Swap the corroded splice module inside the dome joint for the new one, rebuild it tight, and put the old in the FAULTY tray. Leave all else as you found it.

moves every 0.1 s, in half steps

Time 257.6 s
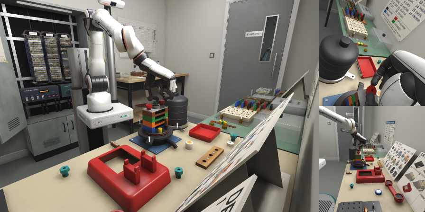C516 R502544424503600500599497512009t525544655i525588657m509562605r486557594l470556585e412450496

R497500501t501511495i502488494m500499495r500500496l500500496
R497500501500486500500t502515494i503484492r500500496l501500496
R497498501500452500500i503486493m500500495r500500496l501501496
R497500501501422498500t502516493i503483492m500500495r500500496l501501496
R498502499503406499500t502517493r500500496
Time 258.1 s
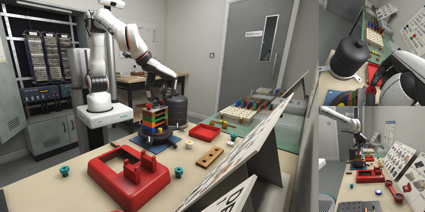C516 R502544424504600500586497552007t525545654i525587656m509561598r486557588l470557578e417453488

R500500500502410501500t502518492i503482491m500500496r500501496l500501497
R500500500504444502500m500500496r500501496l500501497
R500500500504480502500t501513494i502487494m500500498r500500498l500500498
R497500501t500504499i500496499m500500501r500499501l500499501
R497498501t500499500i500501500m500500503r500499503
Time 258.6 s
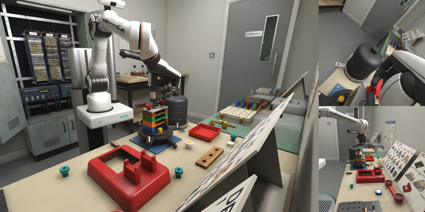C516 R502544424502600502563497577007t525545655i525586657m509561595r486557585l469557576e426460477

Rt500498500i500502500r500500502
Rt500497500i500503500l501500501
Rt500497500i499503500
Rt500497500i499504500
Rm500500504r500500503l500500502
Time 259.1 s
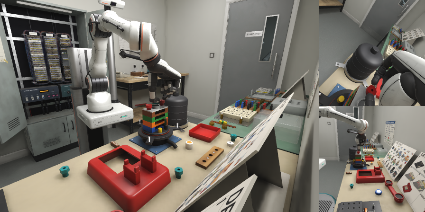C516 R502544424502600503563496577014t525541655i524591657m509561597r486557586l470557578e426460476

Rm500500506r499501505l500498504
Rm500500507
R498496504500502500500r500500503l501499503
Rt500505500i501496500m500501503r500500503l500500503
R498496504500502500500t500506500i501495500
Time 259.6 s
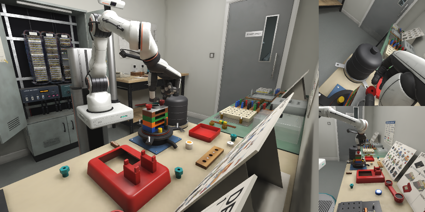C516 R502544425502600503564497577012t525543655i525591657m509562605r486557593l470555583e426460477

R497498501i501495500
Ri500495500
Rt500497500i500495500
Rt500498499i500499499
Rt500504497i501495497m500500498r500500498l501501499
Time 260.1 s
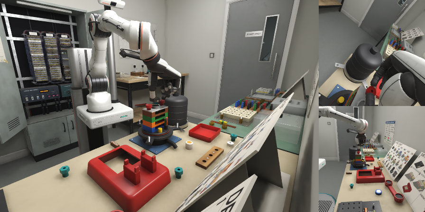C516 R502543425502600503565497576009t525544654i525586657m509562605r486557594l469555584e425460477

Rt501510496i502491495m500499495r500500496l501501496
Rt501513495i502488494r500500496
Rt501512495m500500495r500500496l501501496
Rt501514495i502487494m500500495r500500496l501501497
Rr500501496l501501497
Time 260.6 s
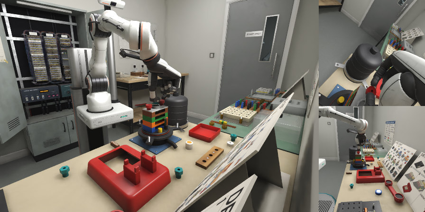C516 R502543424502600503565497576008t525545654i525586656m509562597r486557587l470557578e425460477

Rm500500496r500501496l500501497
R499498502m500500496r500501496l500501497
R499496502
R499490502m500501496r500501496l500501497
R497484501
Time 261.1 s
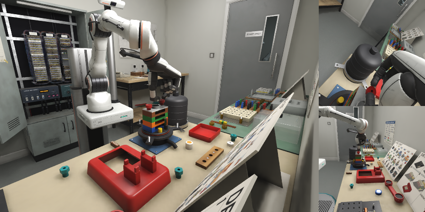C516 R502542425502600503565496576008t525545655i525586656m509562591r486559582l469559574e425460477

R497478501
R497478501m500502498r499502498l500501499
R497484501
hold
hold
hold
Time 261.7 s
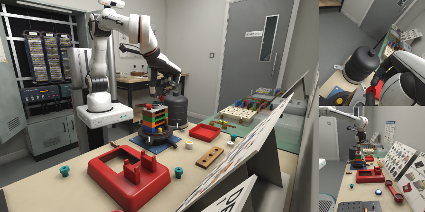C516 R502539424502600503565497576009t524545655i525586656m509564589r486560580l469560572e425459478

R489486503500506500500
R476478503500514500500
R454484500498528499500
R435502494500542500500
R422514489499558502500
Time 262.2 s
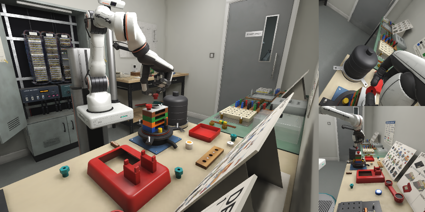C516 R496536424502600502576497565009t524545655i525586656m509564589r486560580l469560572e417454485

R417522485499570502500
R422526480499576502500
R427528476499580502500
R430530473499584502500
R436530472498584504500
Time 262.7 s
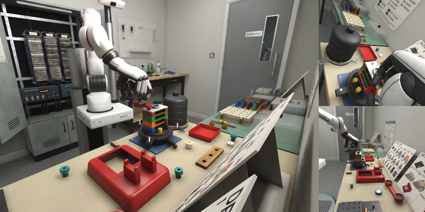C516 R473544418503600502600498493009t524545655i525586656m509564589r486560580l469560572e403449505

R442530469498580504500
R447528467498578504500
R455526469496570503500
R462522473496558503500
R468520476498550504500
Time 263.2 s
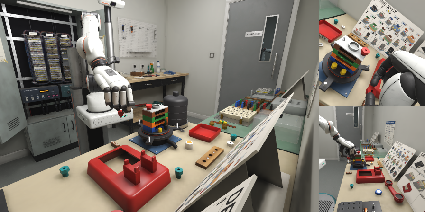C516 R459552410503600502573499432009t524545655i525586656m509564589r486560580l469560572e399448517

R472518476498548504500
R478516477498542504500
R482514479498538504500
R482516479498536504500
R482516479498536504500
